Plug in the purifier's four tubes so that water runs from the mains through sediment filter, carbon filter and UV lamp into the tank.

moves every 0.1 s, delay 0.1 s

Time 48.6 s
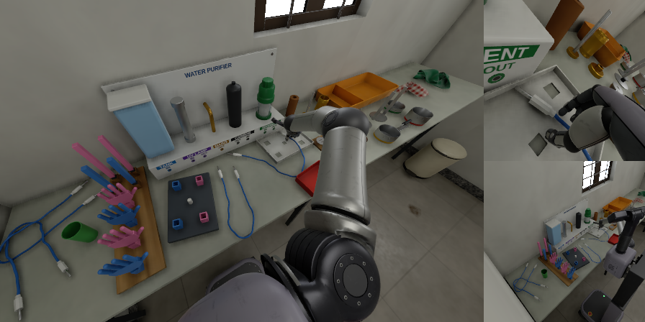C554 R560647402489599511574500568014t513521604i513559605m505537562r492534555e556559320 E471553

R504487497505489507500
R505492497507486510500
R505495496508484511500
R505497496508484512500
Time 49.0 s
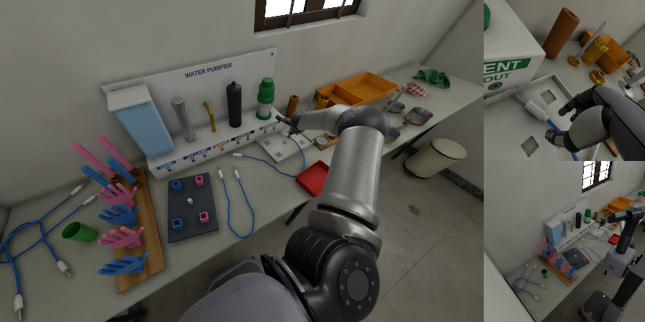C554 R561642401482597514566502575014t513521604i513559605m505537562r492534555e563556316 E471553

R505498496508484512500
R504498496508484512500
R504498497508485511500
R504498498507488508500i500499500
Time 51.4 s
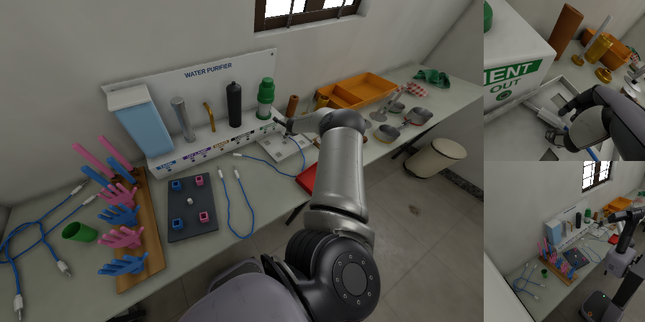C554 R558649406480596521572500570014t513520604i513558605m505537562r492534555e555561321 E471553

hold
hold
R500497499499502499500t500502500i500498500
R500495499499504498500t500504500i500497500
R500495499499504498500i500497500
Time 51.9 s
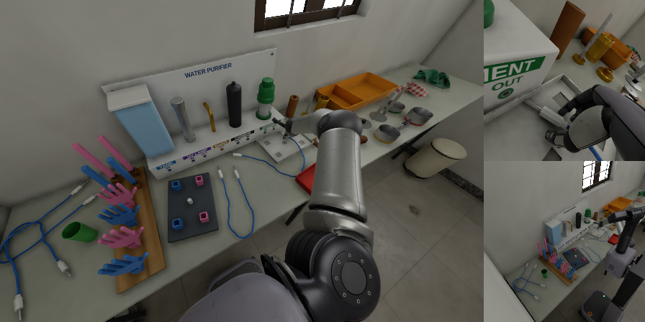C554 R558650407480596521572500569014t513521604i513558605m505537562r492534555e554562321 E471553

R499496498t500504500i500497500
R500495497500502500500t500503500i500497500
R500492496502502502500t500503500i500497500
R500486494504504504500t500503500i500496500
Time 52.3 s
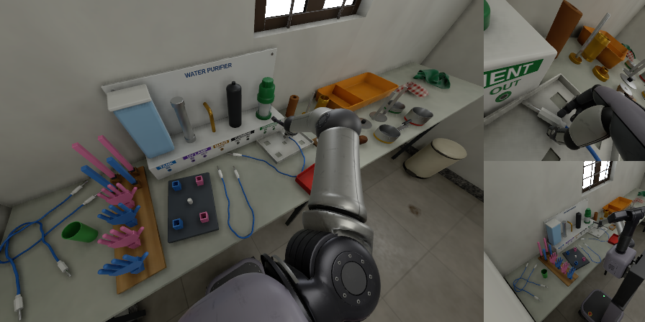C554 R558649406483596521575499566008t513525604i513554605m505537562r492534555e553561321 E471553

R498482491506506505500t500503500i500496500e511483493
R491485487507509505500t500503500i500496500e508482493
R485491484508512505500t499503500i500496500
R480497483508512505500t500503500i501496500
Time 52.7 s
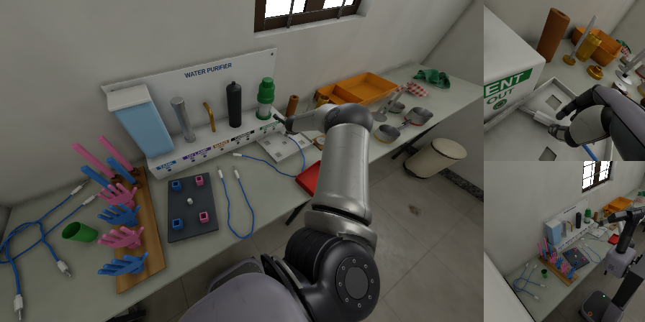C554 R557644404479594527579500562002t513529604i513550605m505537562r492534555e556556319 E471553

R479500485508512505500t500503500i501496500
R483501489506509504500t500504500i500496500
R487501494504506503500i500496500
Rt500504501i500496500
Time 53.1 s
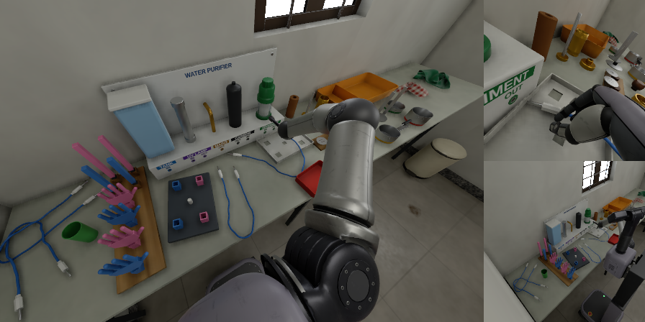C554 R551644400479590538586499550000t513532604i514546605m505537562r492534555e556553319 E471553

R496500498t500504500
Rt500506498i501493498
Ri501494498m500500497r500500498
Rt501505498i501495498
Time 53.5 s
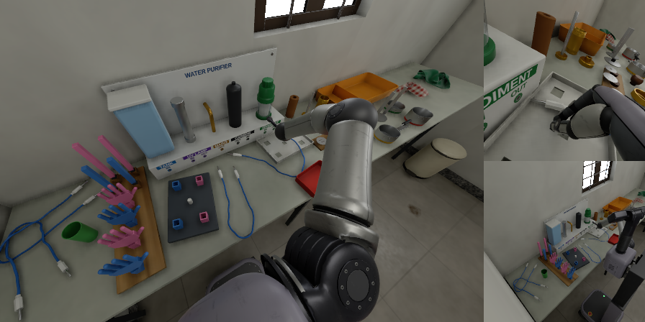C554 R549644399478589540588500548000t512534605i514543605m505537562r492534555e555554319 E471553

Rt501506498i501495498r500500498
R501499500t501505499i501497499
R504498500500497500500t500498500i499506501m500500501r500500501
R509497501501493500500t500490500i498515501m500500502r500500502
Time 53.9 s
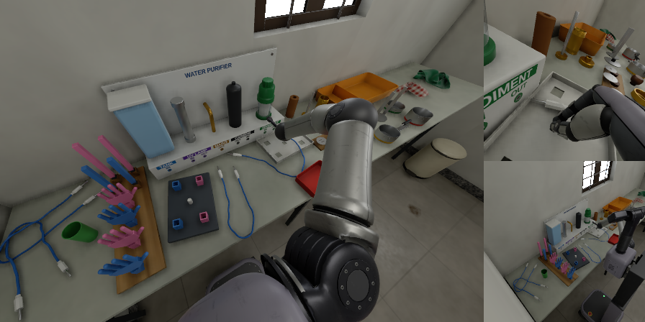C554 R549644400478589540588500548000t512533605i515541605m505537560r492534553e555554319 E471553

R516496503501488501500t500488499i498518501m500500503
R522495505501483501500i499514499
R526494506501480501500r500500501
R527494506502479501500
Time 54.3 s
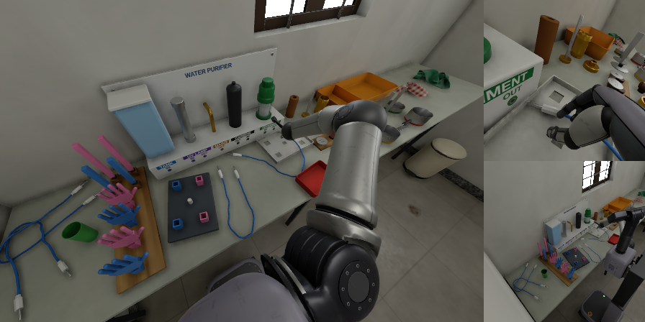C554 R554643401473589538581500558011t512523604i513556606m505537562r492534555e560554317 E471553

R526494506502479501500
R522495505501482501500
R516496503501486501500
R510497501
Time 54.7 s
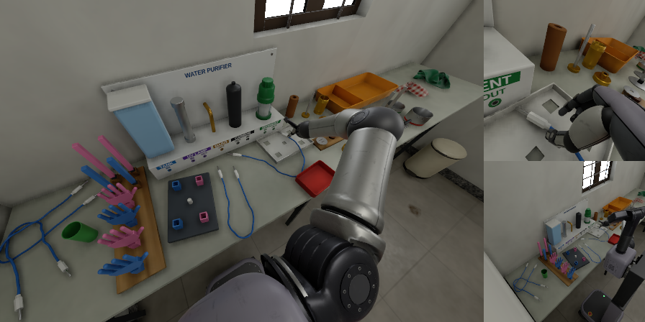C553 R562642403464588531565500576015t512520604i513559605m505537563r492534556e566555314 E471553

R505498500500496500500
hold
hold
hold
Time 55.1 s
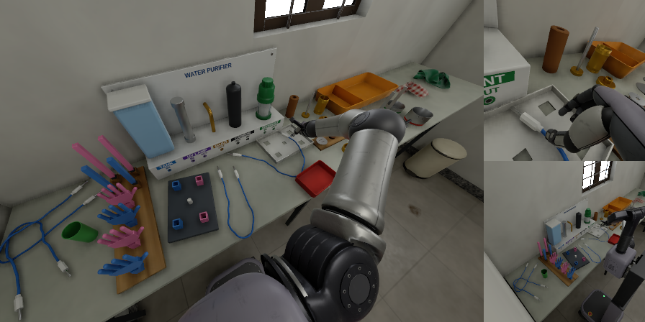C553 R565641403461588529559500580015t512520604i513559605m505537563r492534556e567556314 E471553

hold
R498500500500501499500
R495501501498503498500
R491503502496506495500
